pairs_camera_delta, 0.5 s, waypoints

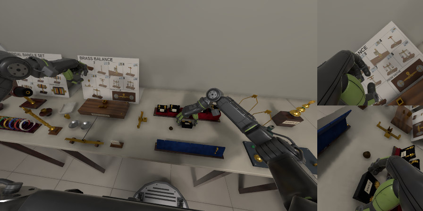R 168 108 630, 0 80 60, -99 -7 9, 79, tips 16 0 124, 24 94 125, 6 94 126, -10 40 66, -22 40 59. L -355 -131 508, 11 37 92, -27 90 -33, 6, tips 18 -32 106, 18 -63 108, 6 -43 74, -10 -40 66, -22 -40 59. Base. Camera 553, 0 -68 -73

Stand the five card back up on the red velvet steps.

R: position x=+0 y=+0 z=+0 rotation rx=+0.1 ry=+0.0 rz=+0.0 grip=-14 thumb thumb_x=+0 thumb_y=+8 thumb_z=+0 index index_x=+0 index_y=-8 index_z=+0 middle middle_x=+0 middle_y=-7 middle_z=+0 ring ring_x=+0 ring_y=-1 ring_z=-1 little little_x=+0 little_y=+0 little_z=+0 | L: position x=+0 y=+0 z=+0 rotation rx=+0.1 ry=+0.0 rz=+0.0 grip=+1 thumb thumb_x=+0 thumb_y=+0 thumb_z=+0 index index_x=+0 index_y=+0 index_z=+0 middle middle_x=+0 middle_y=+0 middle_z=+0 ring ring_x=+0 ring_y=+0 ring_z=-1 little little_x=+1 little_y=+0 little_z=-1 | base forward=+0 left=+0 turn_left=+0.0
